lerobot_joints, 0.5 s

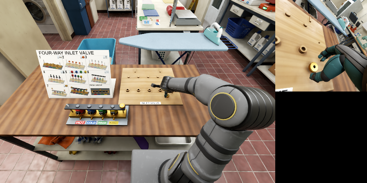R joints 42 19 50 121 -75 36 95, 499 -29 908, 2 -1 -100, 84 -55 3, 47, tips 13 9 104, 20 69 105, 6 69 105. Torso joints 512. Base. Camera 18 159 1480, 65 1 -76, 1 -100 0
{"j1.pos": 42.3, "j2.pos": 18.6, "j3.pos": 49.8, "j4.pos": 120.7, "j5.pos": -74.8, "j6.pos": 36.2, "j7.pos": 94.9, "grip.pos": 58, "thumb_x.pos": 12.7, "thumb_y.pos": 9.4, "thumb_z.pos": 104.5, "index_x.pos": 20.3, "index_y.pos": 69.0, "index_z.pos": 105.3, "middle_x.pos": 5.7, "middle_y.pos": 69.3, "middle_z.pos": 105.3, "t1.pos": 511.5, "forward.pos": 0.0, "left.pos": 0.0, "turn_left.pos": 0.0}

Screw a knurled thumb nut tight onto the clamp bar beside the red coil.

{"j1.pos": 40.6, "j2.pos": 20.1, "j3.pos": 48.2, "j4.pos": 120.9, "j5.pos": -78.4, "j6.pos": 36.9, "j7.pos": 98.8, "grip.pos": 53, "thumb_x.pos": 12.7, "thumb_y.pos": 14.4, "thumb_z.pos": 104.5, "index_x.pos": 20.3, "index_y.pos": 65.0, "index_z.pos": 105.3, "middle_x.pos": 5.7, "middle_y.pos": 65.3, "middle_z.pos": 105.3, "t1.pos": 511.5, "forward.pos": 0.0, "left.pos": 0.0, "turn_left.pos": 0.0}
